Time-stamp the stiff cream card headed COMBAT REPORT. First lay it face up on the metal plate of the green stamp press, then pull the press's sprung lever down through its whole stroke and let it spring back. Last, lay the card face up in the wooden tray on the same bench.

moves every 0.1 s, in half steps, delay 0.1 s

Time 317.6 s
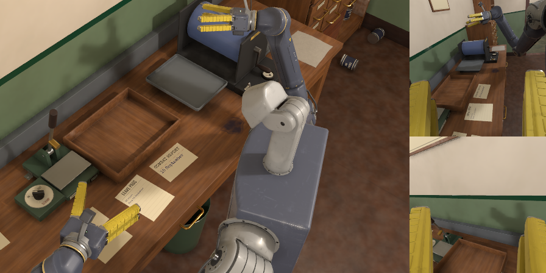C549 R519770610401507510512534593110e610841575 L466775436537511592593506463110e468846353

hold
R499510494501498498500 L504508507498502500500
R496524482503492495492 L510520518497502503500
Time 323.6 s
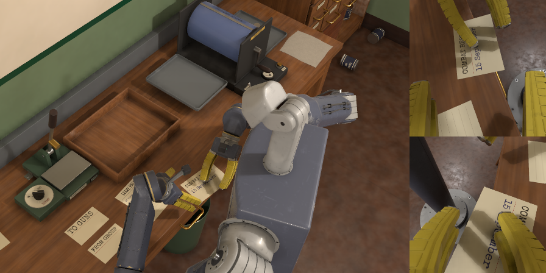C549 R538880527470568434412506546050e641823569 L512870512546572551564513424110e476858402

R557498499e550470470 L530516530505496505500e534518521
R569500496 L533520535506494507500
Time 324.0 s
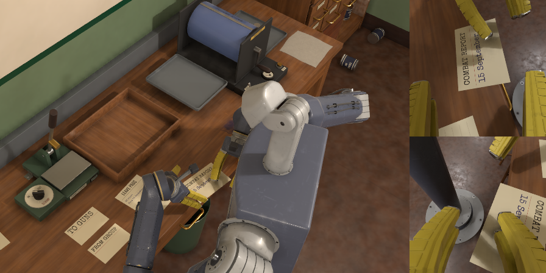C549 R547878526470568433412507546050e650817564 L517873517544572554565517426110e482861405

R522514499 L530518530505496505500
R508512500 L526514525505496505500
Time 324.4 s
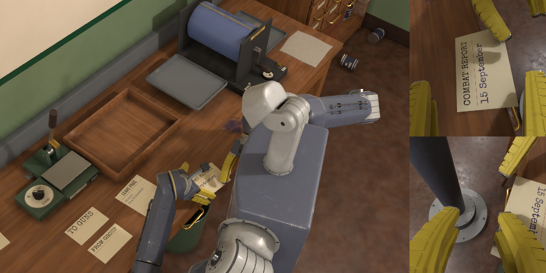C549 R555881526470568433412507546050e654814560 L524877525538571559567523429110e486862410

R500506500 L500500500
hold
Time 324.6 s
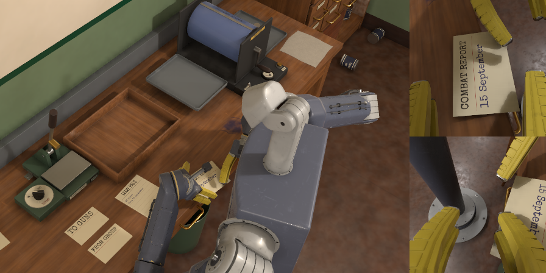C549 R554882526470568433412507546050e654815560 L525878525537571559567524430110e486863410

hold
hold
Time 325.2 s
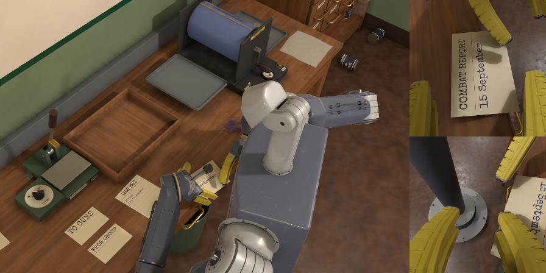C549 R555882526471568433412507546050e654815560 L526879525534571562566529430110e487863409

L496528501
L497518503
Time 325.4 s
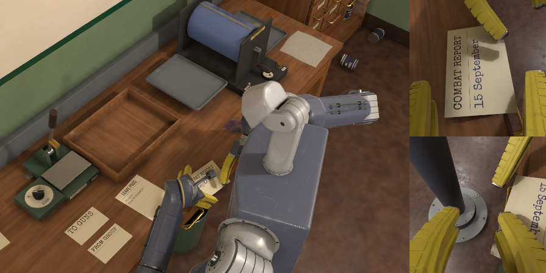C549 R555882526471568433412507546050e654815560 L526882525531570564565533432110e487864406

hold
hold
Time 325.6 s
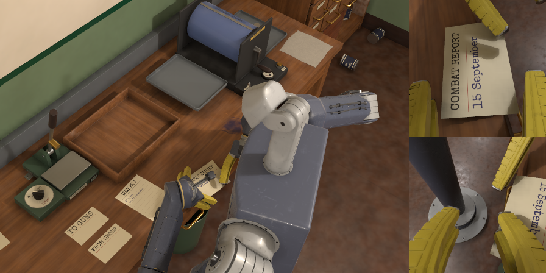C549 R555882526470568433412507546050e654815560 L525884525531570564565533432110e488864406

L500500500500500500487
hold
hold
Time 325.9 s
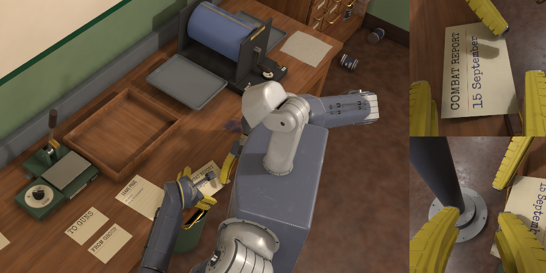C549 R555882526471568433412507546050e654815560 L525884525531570564565533432110e488864406

hold
hold
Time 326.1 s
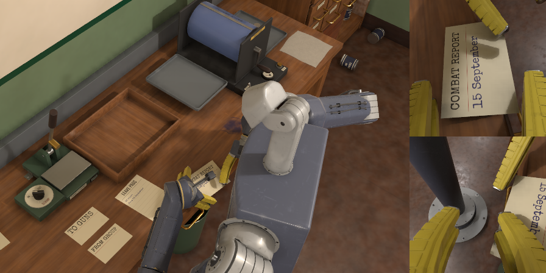C549 R555882526470568433412507546050e654815560 L525884525531570564565533432104e488864406

hold
hold
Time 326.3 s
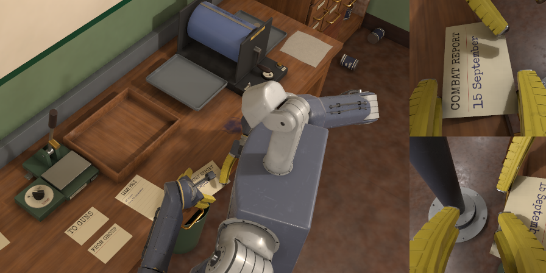C549 R555882526470568433412507546050e654815560 L525884525531570564565533432097e488864406

hold
R511488514
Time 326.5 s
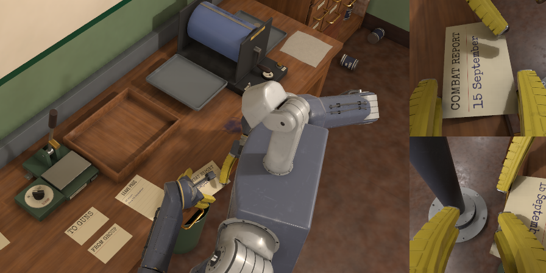C549 R555882526470568433412507546050e654815560 L525884525531570564565533432097e488864406

R522472532500502500510e523480484 L500496500
R527456553499508502500e536494452 L497478503
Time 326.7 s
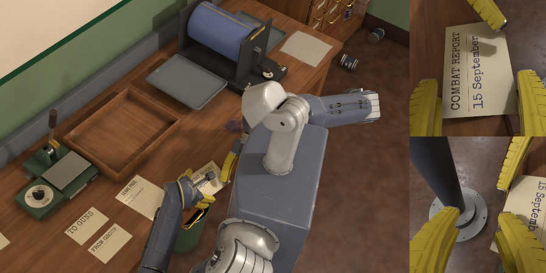C549 R556880528470568433412507546050e655813561 L525884525531570564565533432097e488864406

R526446566499514504530e540514427 L491454506
R522442577497520507500e533532414 L488426511
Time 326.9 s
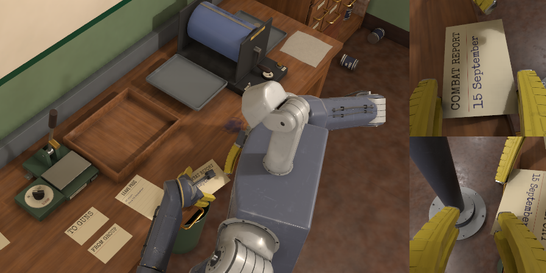C549 R559875534467568434413506550050e658812556 L525881525531570564565533432097e487864406

R515440581498526509540e518550413 L489408515502502500500
R511440582496530509539e502560421 L500408516507506494500
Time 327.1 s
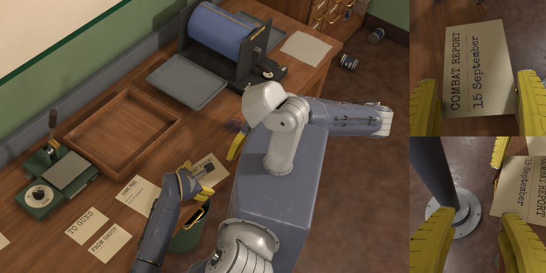C549 R561869543460566437418504557067e662815547 L523872526531570564565533432097e483861409

R509446574496528509500e489562437 L510422516512510489500
R505466546497518507500e487544464 L513454509510508489500e472478511
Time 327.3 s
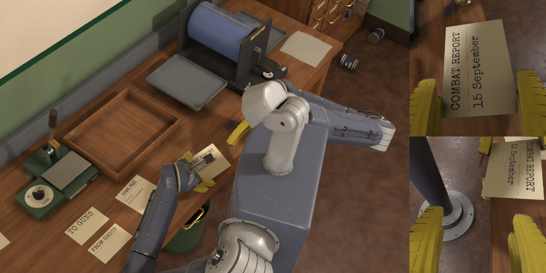C549 R563862551451564441424502565094e663821539 L524863528535567565564534431097e480858413

Le449462502
R499500502 L498500500e440454500
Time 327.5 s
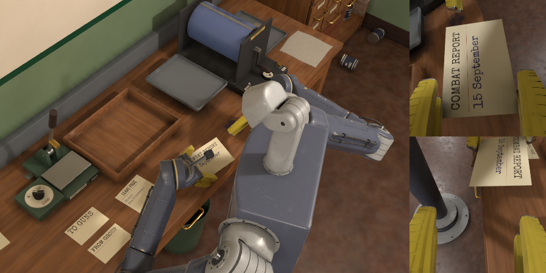C549 R563859555447563443428501569101e661826534 L525859529538564566564534431097e477856415

Le441450504
Le442446506
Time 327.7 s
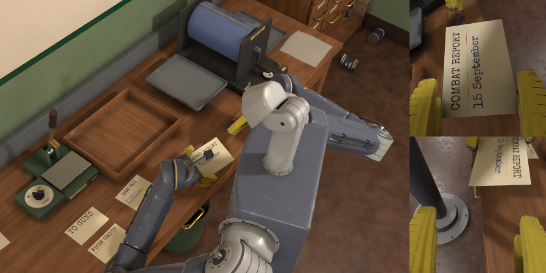C549 R563859555447563443428501569101e661826534 L525859529538564567564534431097e471851415

Le445444509
Le449442510
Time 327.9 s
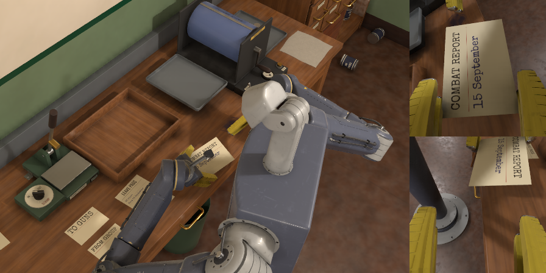C549 R563859555447563443428501569101e661826534 L525859529538564567564534431097e465845416

Le452438514
Le454436515
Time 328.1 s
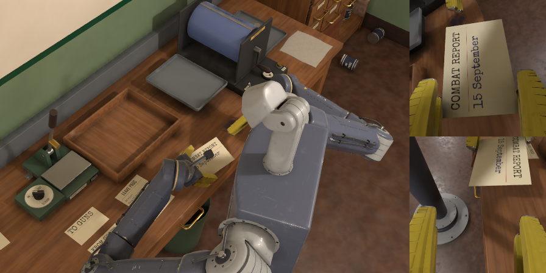C549 R563859555447563443428501569101e661826534 L525859529538564567564534431097e460839417

R502494508500502500510 L506490501503504497500e464448513
R504482524499508502500 L522470507514512489500e484478500
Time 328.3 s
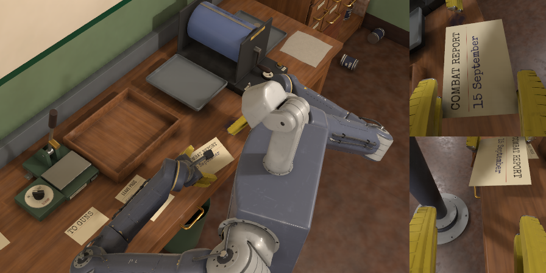C549 R563859555447563443428501569101e661826534 L525859529538564567564534431097e455832418

R503478530499512504500 L535450510522516478500
R502486518 L536440512526516473500
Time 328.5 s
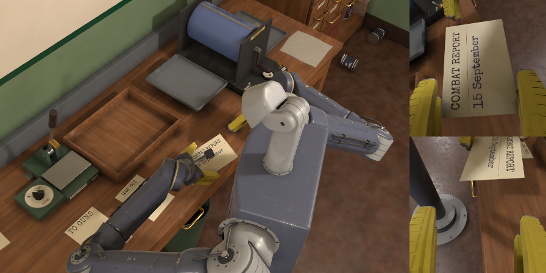C549 R563857558444562445430501572105e661826534 L528855530545557568562535430097e453829419

L531434511528512473500
L525430510528508473500
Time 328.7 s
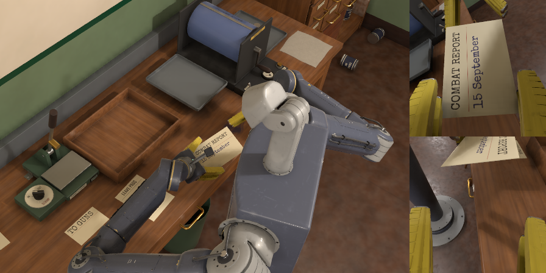C549 R564856560442562446432500573110e661826534 L532848531554546571562535430097e453831418

L521426509528506471500
L512424507528506469500
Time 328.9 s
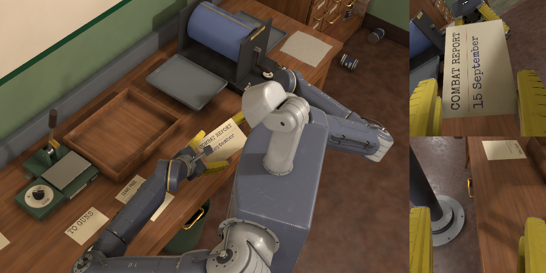C549 R564856560442561446432500573110e661826534 L534840532560533573564536432097e455834416

L502422508528502469500
L492424508525496467500
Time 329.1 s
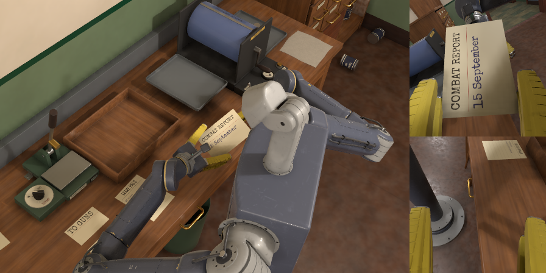C549 R564856560442561446432500573110e661826534 L535832533564519574566535434097e456835415

L484424510525492467500e515524486
L476426510523490468500e520526487
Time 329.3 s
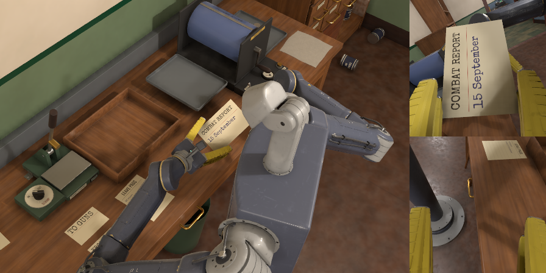C549 R564856560442561446432500573110e661826534 L534824534564505577572532438097e457838413

L465428510521488468500e532540486
L457432510521486466500e548554486
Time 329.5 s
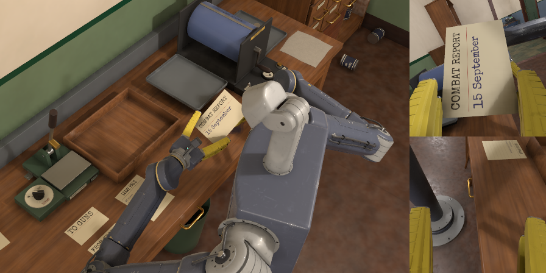C549 R564856560442561446432500573110e661826534 L531816535561492579577529443097e459840412

L449438510519482467500e556558487
L441444510515480468500e551550490
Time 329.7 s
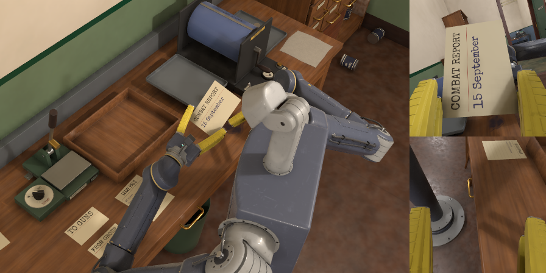C549 R564856560442561446432500573110e661826534 L526809536555479581583523450097e463845411

L436452509513478468500e537534491
L434462509509476469500e490494494
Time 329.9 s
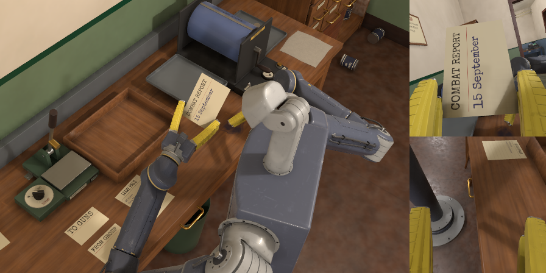C549 R564856560442561446432500573110e661826534 L519804537546470584589515457097e468850410

L432470510508476471500e450454496
L426476509504476472500e450452496
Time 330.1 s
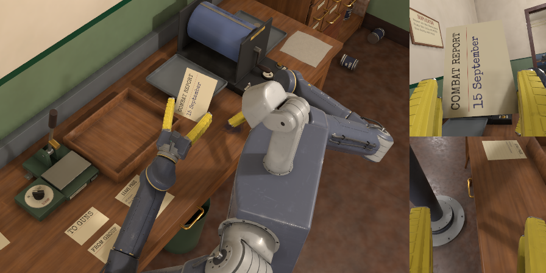C549 R564856560442561446432500573110e661826534 L512800538535463586593506465097e467849409

L420484509502474473500e474476496
L416496508497470472500e488490495
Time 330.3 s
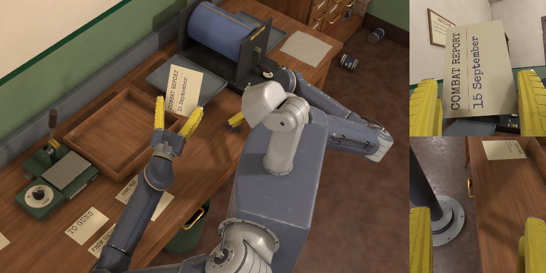C549 R564856560442561446432500573110e661826534 L504798539523459588596497473097e461844409

L413504506495470472500e492494494
L415514506492470475500
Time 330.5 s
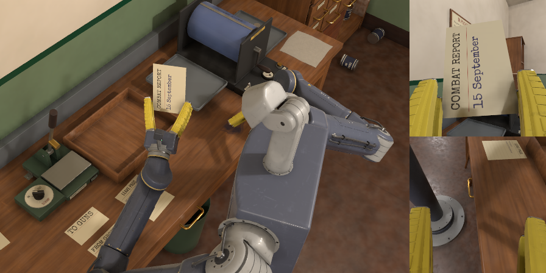C549 R564856560442562446432500573110e661826534 L495797540510458590598487484097e460843408

L417522503490470476500
L418530501488470476500
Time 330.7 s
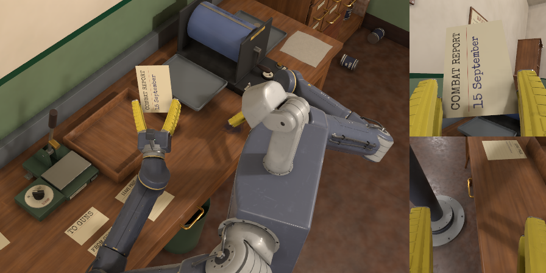C549 R564856560442562446432500573110e661826534 L486799540496461592597478494097e459842407

L421536498484470477500
L425544495480470478500
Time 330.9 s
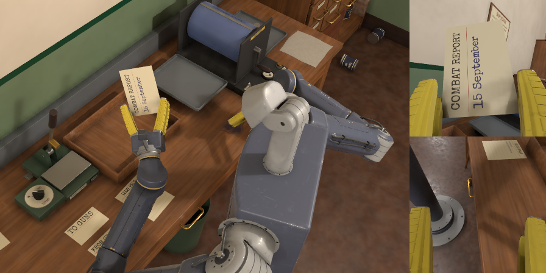C549 R564856560442561446432500573110e661826534 L477802540483466593595469506097e459842407

L428550492478470478500
L434556489477472481500
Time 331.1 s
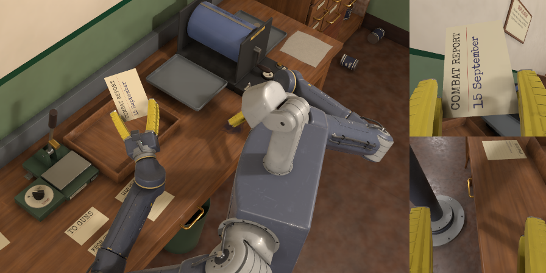C549 R564856560442562446432500573110e661826534 L469807540471475592591463518097e459842406

L439560486475474481500
L444564480473476482500
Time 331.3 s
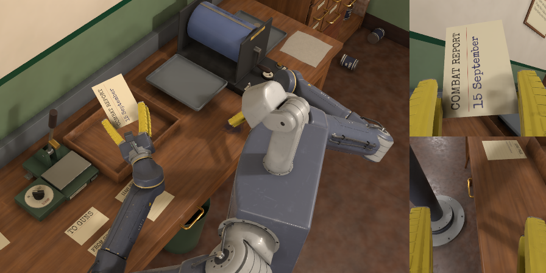C549 R564856560442562446432500573110e661826534 L462813539461485591586459530097e459843405

L450566479469478483500
L455568476468478485500
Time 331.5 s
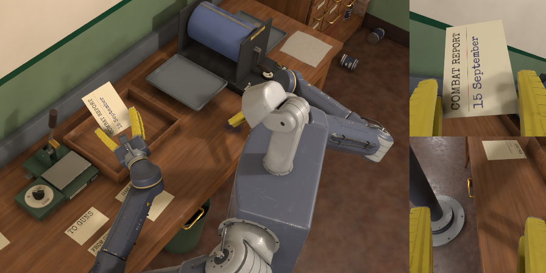C549 R564856560442561446432500573110e661826534 L456820536453496588580457541097e460843405

L461568472468480485500e498498499
L466570469466482486500
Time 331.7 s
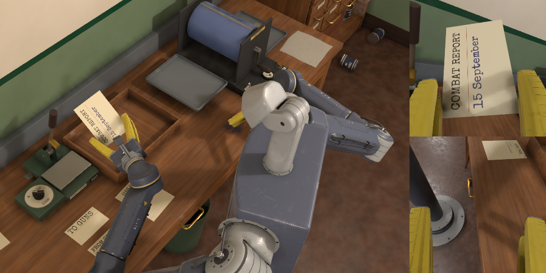C549 R564856560442561446432500573110e661826534 L452828534446509584574458552097e460843404

L469570466464484488500
L477568462462488488500
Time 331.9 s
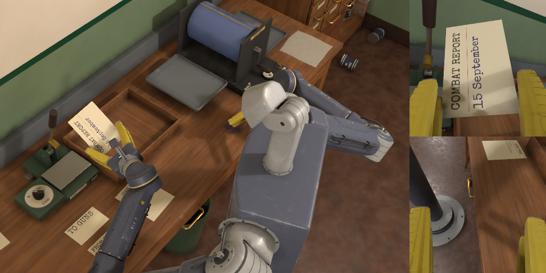C549 R564856560442562446432500573110e661826534 L448835530442522579569462562097e459843403

L482566459462488488500
L485562456462490488500
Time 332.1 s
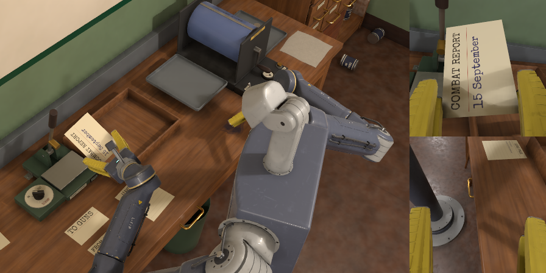C549 R564856560442562446432500573110e661826534 L446842526440535572565468569097e459843403

L491562455461492491500
L493558452461496491500
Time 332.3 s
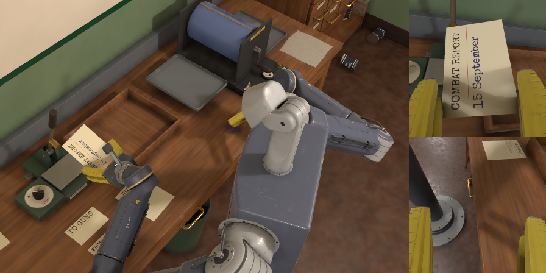C549 R564856560442561446432500573110e661826534 L444849521440546565561475575097e460844402

L495554452461498491500
L494550456461498491500
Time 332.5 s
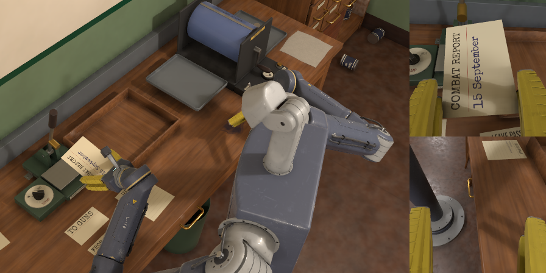C549 R564856560442561446432500573110e661826534 L444855516441557557560484578097e460844402

L490548465461500493500
L473544492474500496500
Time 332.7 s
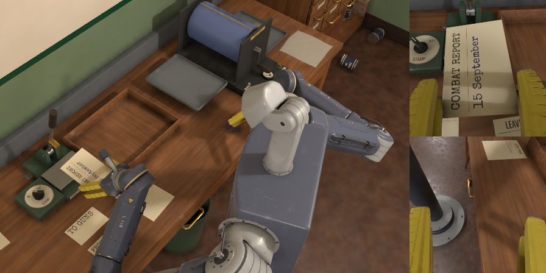C549 R564856560442562446432500573110e661826534 L443860512442566548560494580097e459843401

L456542515
L453534526496498499500
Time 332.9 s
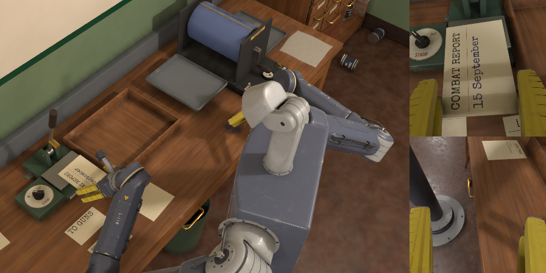C549 R564856560442562446432500573110e661826534 L440865512443570543560500580097e458842403

L461524526
L478512520
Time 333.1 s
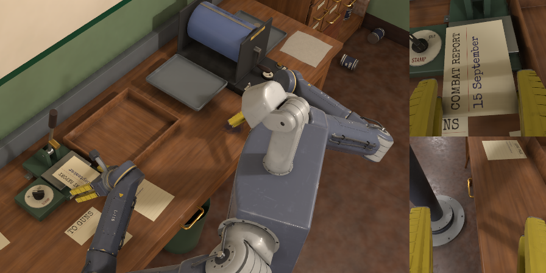C549 R564856560442562446432500573110e661826534 L436868513443571542559501581097e457841405

hold
hold
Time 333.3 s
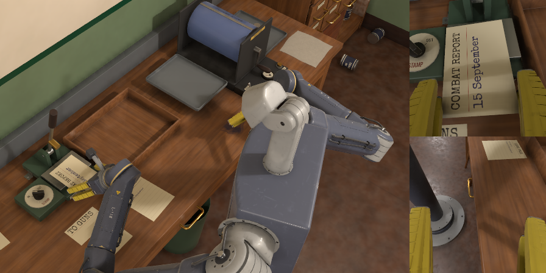C549 R564856560442562446432500573110e661826534 L433870516443571541559501581097e457839407

hold
L486506511500500498500
L475514523
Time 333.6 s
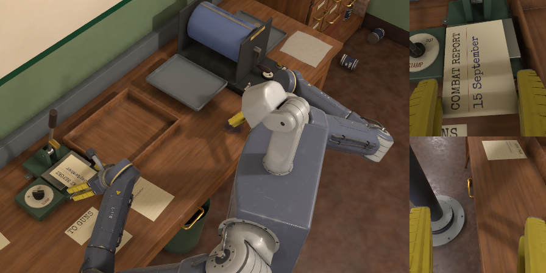C549 R564856560442562446432500573110e661826534 L433870516443571542559501581097e457839407

L471518525499500496500
L478520520
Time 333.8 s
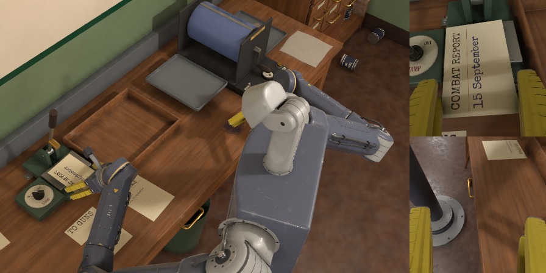C549 R564856560442562446432500573110e661826534 L430871518444572541559500581097e456838408

L484520512
L491522506
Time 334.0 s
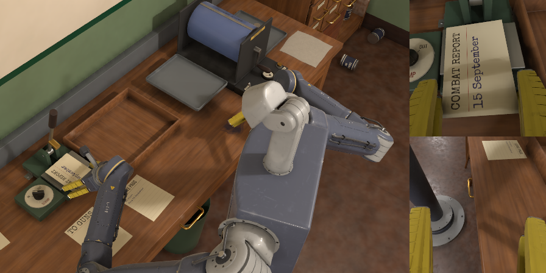C549 R564856560442562446432500573110e661826534 L428873521444572541559500581097e456837411

hold
L498504500500500500511
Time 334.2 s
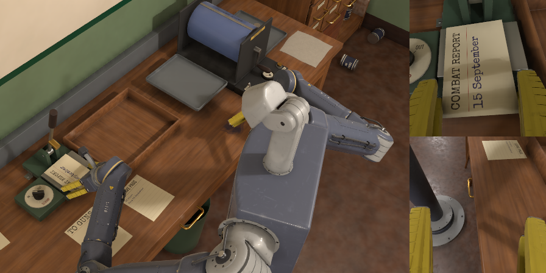C549 R564856560442562446432500573110e661826534 L427875521445572541559500581097e456837411

hold
hold
